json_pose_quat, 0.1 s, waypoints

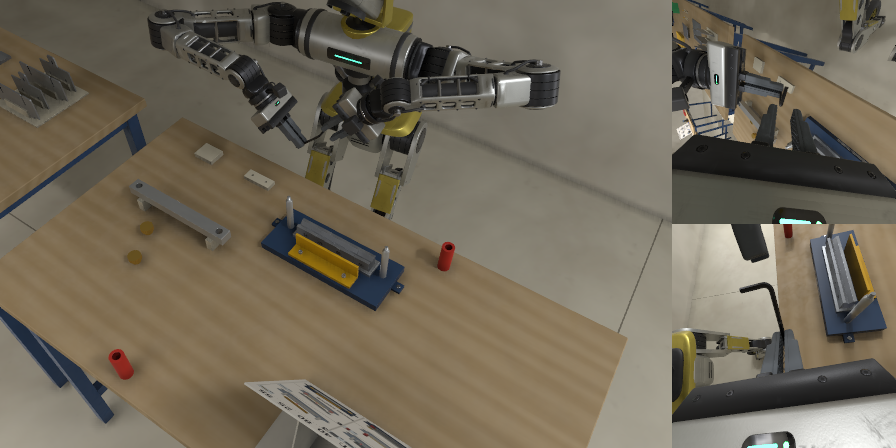R 332 -24 158, 3 70 -71, 100 -4 0, 4. L 330 59 221, 2 -70 -72, -1 72 -70, 20. Base. Camera 1251 502 1119, -58 -27 -77, -43 90 1
{"right": {"position": [0.332, -0.024, 0.158], "rotation": [0.262, -0.667, -0.640, -0.275], "gripper": 0.004}, "left": {"position": [0.330, 0.059, 0.221], "rotation": [0.006, -0.006, 0.927, -0.376], "gripper": 0.020}, "base": [0.000, 0.000, 0.000]}

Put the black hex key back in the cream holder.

{"right": {"position": [0.334, -0.040, 0.153], "rotation": [0.192, -0.783, -0.522, -0.279], "gripper": 0.000}, "left": {"position": [0.331, 0.103, 0.211], "rotation": [0.035, -0.101, 0.943, -0.315]}}
